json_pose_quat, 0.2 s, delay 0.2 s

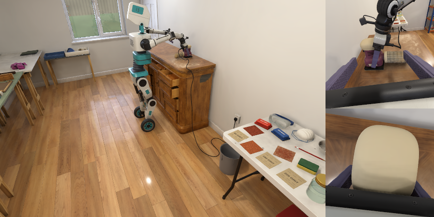R 664 -25 977, 35 0 -94, 2 -100 0, 98. L 593 150 1125, 16 -94 -31, -99 -17 -1, 128. Base. Camera -570 -2288 1669, 30 80 -52, 93 -37 -4
{"right": {"position": [0.664, -0.025, 0.977], "rotation": [0.000, -0.984, -0.008, -0.180], "gripper": 0.098}, "left": {"position": [0.593, 0.150, 1.125], "rotation": [0.375, 0.617, -0.524, 0.452], "gripper": 0.128}, "base": [0.000, 0.000, 0.000]}

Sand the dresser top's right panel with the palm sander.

{"right": {"position": [0.685, -0.024, 0.954], "rotation": [0.002, -0.985, -0.009, -0.171], "gripper": 0.088}, "left": {"position": [0.597, 0.150, 1.122], "rotation": [0.376, 0.618, -0.523, 0.451]}}
